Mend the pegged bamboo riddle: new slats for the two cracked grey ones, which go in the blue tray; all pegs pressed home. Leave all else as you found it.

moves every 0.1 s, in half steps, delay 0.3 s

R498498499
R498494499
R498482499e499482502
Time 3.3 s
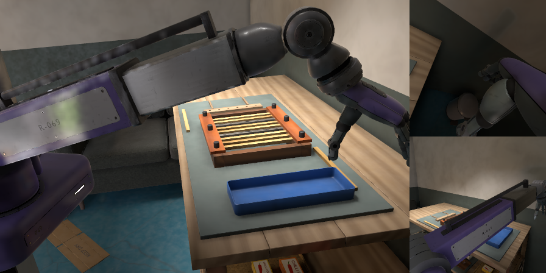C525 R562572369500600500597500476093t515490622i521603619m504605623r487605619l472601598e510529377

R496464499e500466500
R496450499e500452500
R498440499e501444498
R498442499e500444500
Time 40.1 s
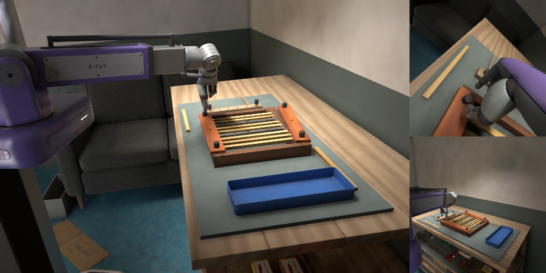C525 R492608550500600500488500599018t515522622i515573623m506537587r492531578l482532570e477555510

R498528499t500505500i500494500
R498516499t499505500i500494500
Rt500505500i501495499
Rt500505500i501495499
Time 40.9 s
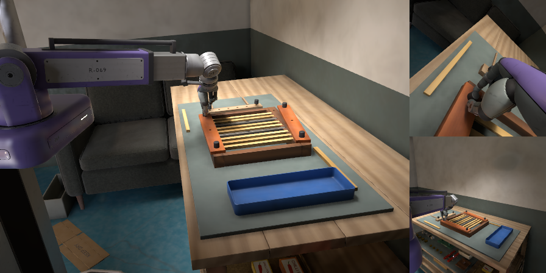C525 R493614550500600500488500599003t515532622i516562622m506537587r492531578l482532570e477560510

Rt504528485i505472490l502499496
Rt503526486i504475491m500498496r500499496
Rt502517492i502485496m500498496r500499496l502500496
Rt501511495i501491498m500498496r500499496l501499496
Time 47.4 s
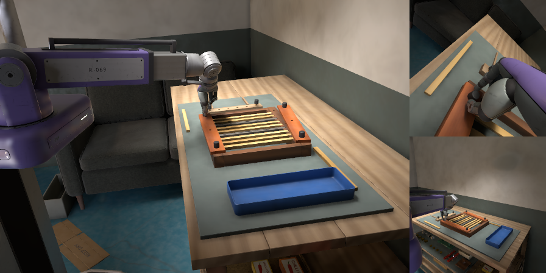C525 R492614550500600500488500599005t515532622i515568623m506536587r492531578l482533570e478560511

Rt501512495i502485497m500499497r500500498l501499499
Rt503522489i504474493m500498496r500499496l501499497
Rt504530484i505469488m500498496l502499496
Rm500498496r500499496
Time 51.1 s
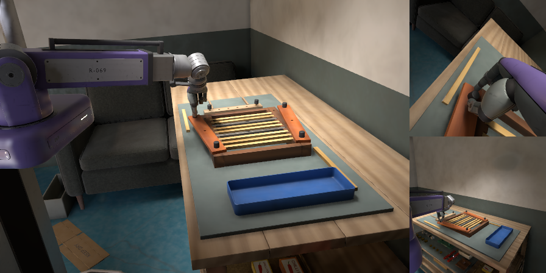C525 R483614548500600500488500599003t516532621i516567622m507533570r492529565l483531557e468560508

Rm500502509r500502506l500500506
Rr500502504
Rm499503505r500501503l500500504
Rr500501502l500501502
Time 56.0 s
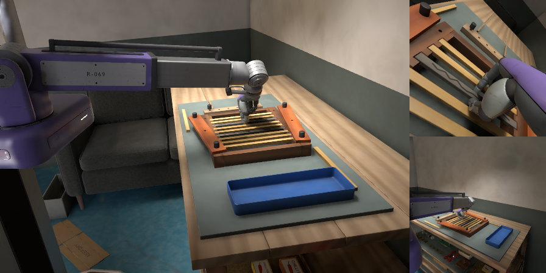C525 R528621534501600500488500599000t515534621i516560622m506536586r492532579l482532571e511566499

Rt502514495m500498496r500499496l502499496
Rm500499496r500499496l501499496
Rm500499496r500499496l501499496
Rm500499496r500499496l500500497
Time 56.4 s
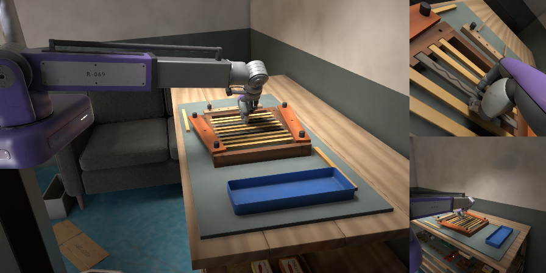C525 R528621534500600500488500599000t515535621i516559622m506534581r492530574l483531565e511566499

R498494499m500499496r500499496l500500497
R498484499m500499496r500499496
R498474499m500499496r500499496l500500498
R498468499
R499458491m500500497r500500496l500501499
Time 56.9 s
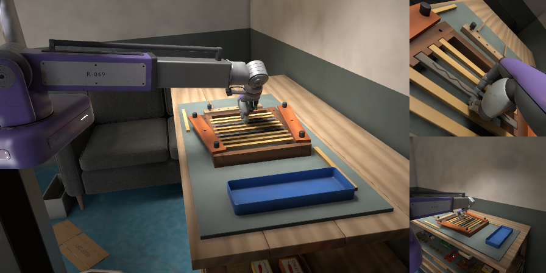C525 R528621534500600500488500599000t515536621i516559622m506532576r492529569l484530560e511566499

R502448481
R505448454
R509456423502500501500m500501498r500501497l501500500
R512470401
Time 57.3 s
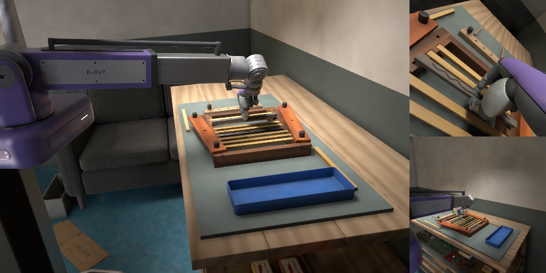C525 R528615534500600500488500599000t515536621i516560622m507531572r492528566l483530558e511561499

R515482389502500501500
R514492386503500499500
R514496386
R514498386501500498500
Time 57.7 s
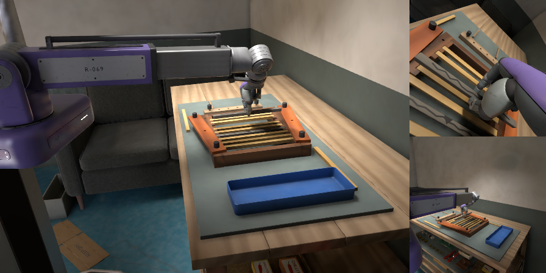C525 R530606521500600501488499599000t515536621i516560622m507532570r493529564l483531557e513554487

R514498386502500496500
R514498386
R514498386502500496500
R516498387
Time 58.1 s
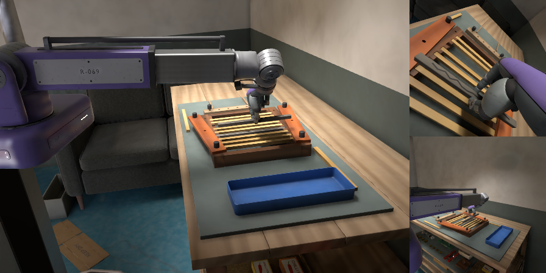C525 R534605498501600503488497599000t515536621i516560622m507533570r493529564l483531556e515554467

R514498386501500498500
R514498386501498498500
R514498386
R515502389
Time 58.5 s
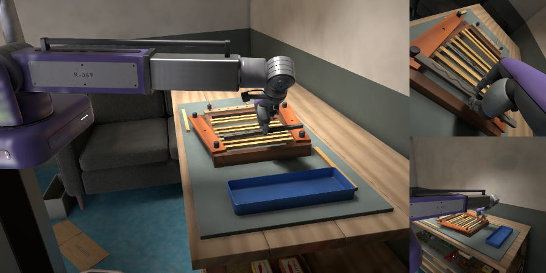C525 R537605476504600505488496599000t515536621i516560622m507533570r493529564l483531556e517554447

R515506389500500500500
R514520397
R513536405500500504500
R509544434499500506500
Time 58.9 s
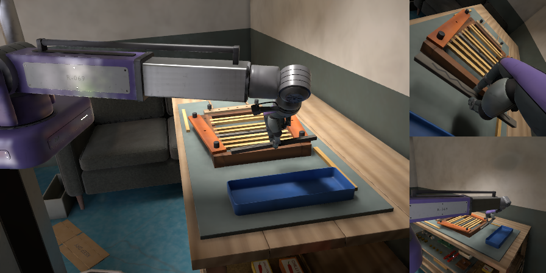C525 R540606453505600506488495599000t515536621i516560622m507533570r493529564l483531556e520555428

R504544465501500507500
R500530489500500504500
hold
hold
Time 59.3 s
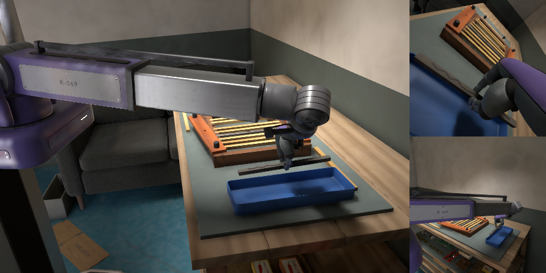C525 R543612435502600507488494599000t515536621i516560622m507533570r493529564l483531556e525561411

hold
hold
hold
R497498501
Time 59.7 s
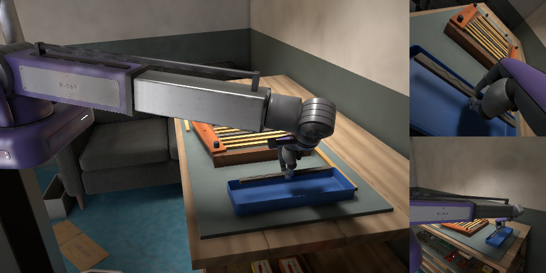C525 R543616433500600507488493599000t515536621i516560622m507533570r493529564l483531556e526565410

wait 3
R499512497500502500500
R500524496500504500500
R500536496
R499540497
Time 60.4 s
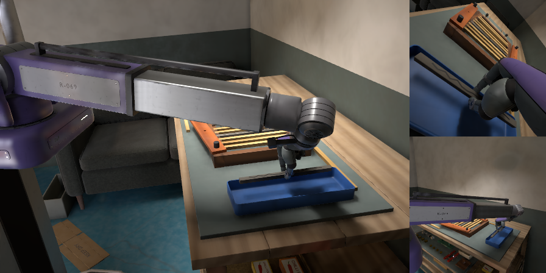C525 R543616433500600507488493599000t515536621i516560622m507533570r493529564l483531556e526564410

R498534499
R498520499
R497508501
hold
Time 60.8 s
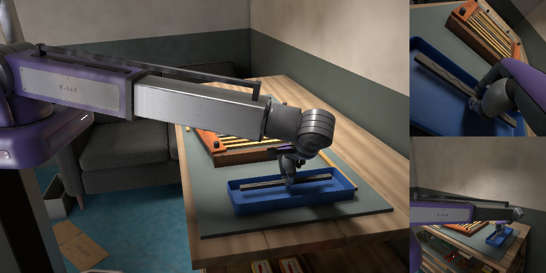C525 R544623433500600507490493599000t515536621i516560622m507533570r493529564l483531556e526570409

hold
R496498498
hold
R498498499
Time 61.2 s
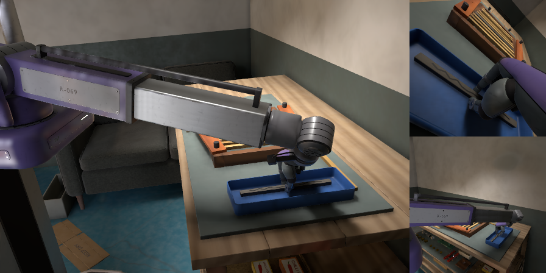C525 R543626433500600507490493599000t515536621i516560622m507533570r493529564l483531556e526573410

Rt501510497i502490498r499500499
Rt500504499i500497499r500500499
Rt500499500i500500499r501500500l501500500
Ri500501500r501500500l501500500
Rt500499500i500501500r499500500l499500500
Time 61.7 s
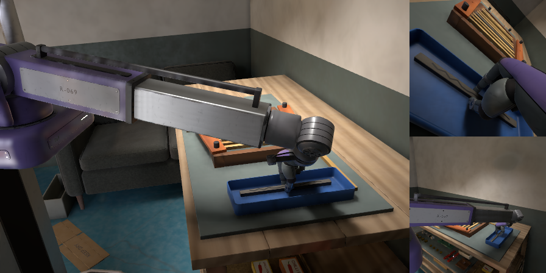C525 R543626433500600507490493599000t515536621i516560622m507533570r493529564l483531556e526573410

Rr499500500l499500500
hold
Rl501500500
Ri500500499
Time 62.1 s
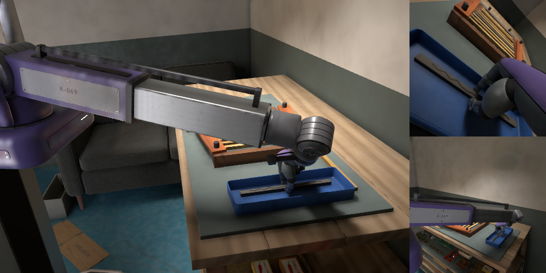C525 R543626433500600507490493599000t515534622i516561622m507533570r493529564l483531556e526573410

Ri500500499
Rt501499499
hold
hold
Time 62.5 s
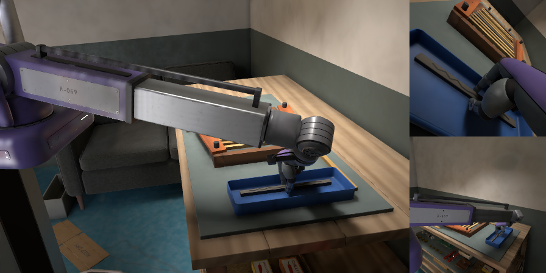C525 R543626433500600507490493599000t514534622i516562622m507533570r492529564l483531556e526573410

Rt500496501i499508502m500504517r499502514l499502515
R497496501i499506502
hold
Rt500501500r499501503l500501504
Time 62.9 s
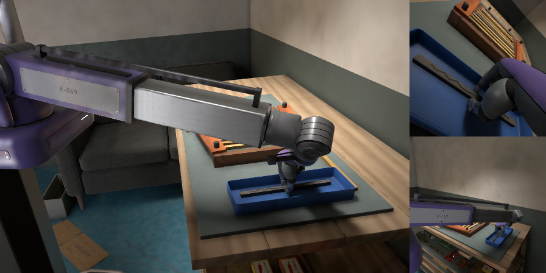C525 R543626433500600507490493599000t515533621i516562621m507533570r493529564l483531556e526573410

Rt500499500i500498500
hold
hold
R498478499501500498500t500503500i500497499
R497454501500500496500t500504499i500496499
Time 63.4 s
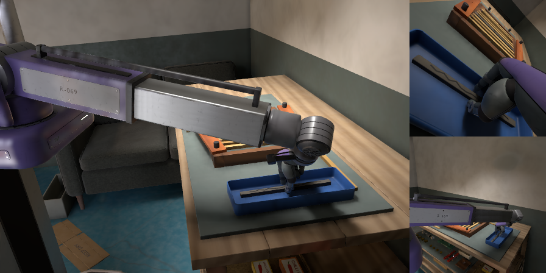C525 R543626433500600507490493599006t515530622i515567623m507536587r491531578l482532570e526573410

R494428513500500496500t501508498i501492499m500499497r500499497l501500498
R492414529498500495500t500501500i500502500m499500500r500501500l500500501
R487420555498500495500i500503501
R485434581498500495500i500501500m500500502r500501501
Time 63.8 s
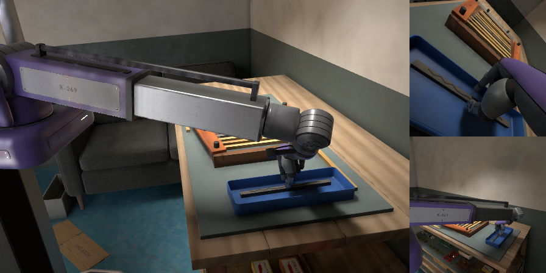C525 R543620433502600507490494599003t515532621i516563622m507537587r491531578l482532570e525569410

R483458599i500499500
R482478608500498500500
R482492608
R481496609499500502500
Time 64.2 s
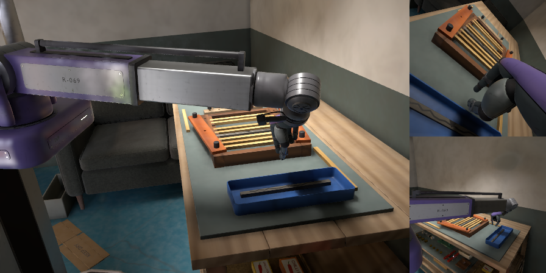C525 R541606446505600505489496599002t515533622i516563622m506536587r491532579l481532571e521556419

R481498609499500502500
R481498609499500502500
R481498609499500502500
R480498611499500502500
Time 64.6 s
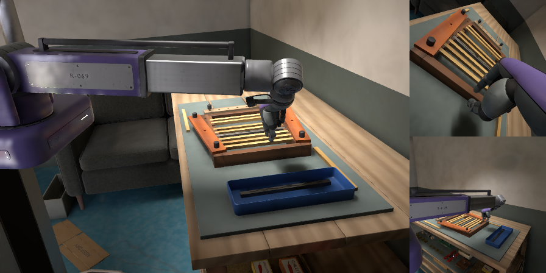C525 R538604468504600504489497599002t515533622i516563622m506536587r491532579l481532571e518553439

R481500609498498504500
R482506608
R484520602499500502500
R484532587499500502500
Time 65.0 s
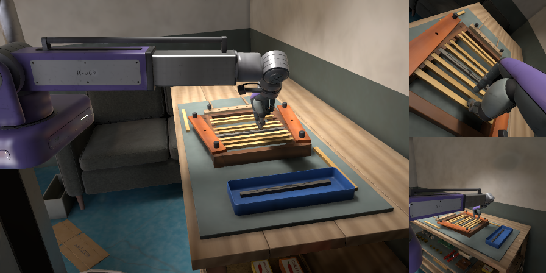C525 R534605491502600502489498599002t515533622i516563622m506536587r491532579l481532571e515553459

R489538556499500502500
R493538525
R498524506
hold
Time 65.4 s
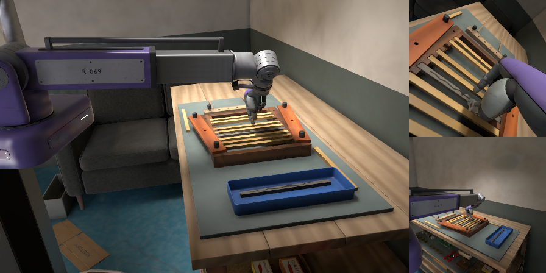C525 R532609510500600500488500599002t515533622i516563622m506536587r491532579l481532571e514556477

hold
hold
hold
hold
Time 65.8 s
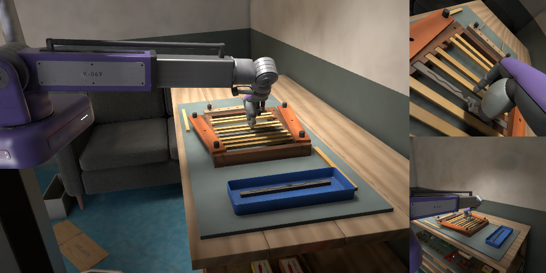C525 R531614512500600500488500599002t515533622i516563622m506536587r491532579l481532571e514560480

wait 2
R497510497
R497520497
R499524497498500499500
R500520500
R498518499
R498516499
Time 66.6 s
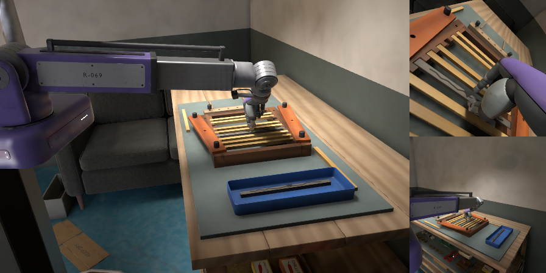C525 R531617512500600500488500599002t515533622i516563622m506536587r491532579l481532571e513562480

R499510497
hold
Rt500498501
hold
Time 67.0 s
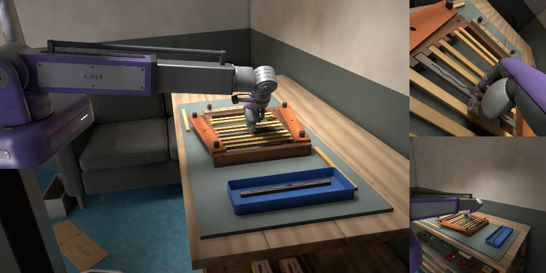C525 R531621512500600500488500599000t515534621i516562622m506536587r491532579l481532571e514566480

Rt500497501
Ri501497500
Rt500498501i501495499
hold
Rt500501500i500498500
Rt501507498i501494499m500499498r500499497l501500498
Rt501512496i501488497m500498496r500499496l502499496
Rt501512495i502486496m500498496
Rt501513496i502486496m500498496r500499496l502500496
Rm500498496r500499496l502500496
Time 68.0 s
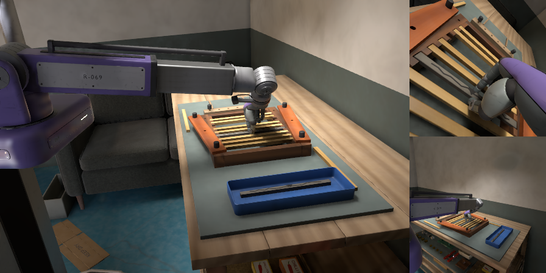C525 R531621512500600499488501599000t515535621i516561622m506536587r491532578l481532570e514566480

Rm500498496r500499496
Rt501513495m500499496r500499496l501499496
R498498499m500499496r500499496l500499496
R498492499m500499496r500499496
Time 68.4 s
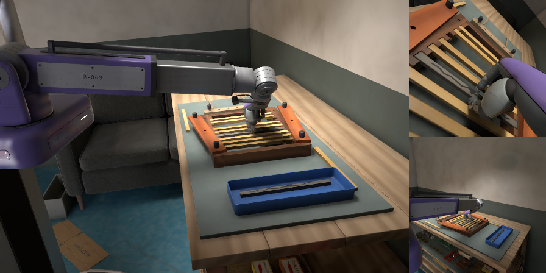C525 R531621512500600500488500599000t515536621i516560622m506533581r491530573l483531564e514566480

R498482499m500499496r500499496l500500497
R499472497m500499496r500499496
R497466497
R498456490m500500497r500500496l501501499
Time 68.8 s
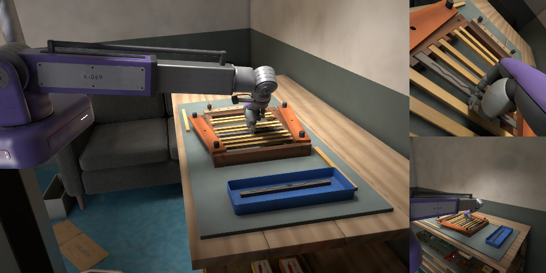C525 R531620512500600500488500599000t515536621i516560622m507532576r492529569l483530560e514566480

R501448478
R507450449
R511458420499500497500t502513495m500501498r500500497
R513472399
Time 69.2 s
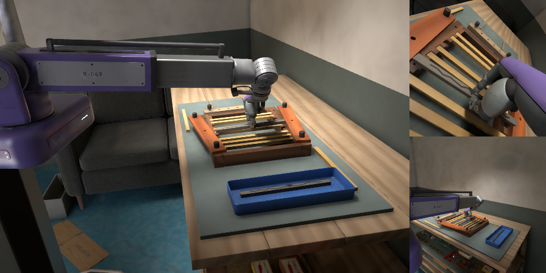C525 R531613511501600500488500599000t515536621i516560622m507531573r492528566l483531557e513560480

R514484393499500497500
R515494389499500497500
R515498389
R515498389496500498500
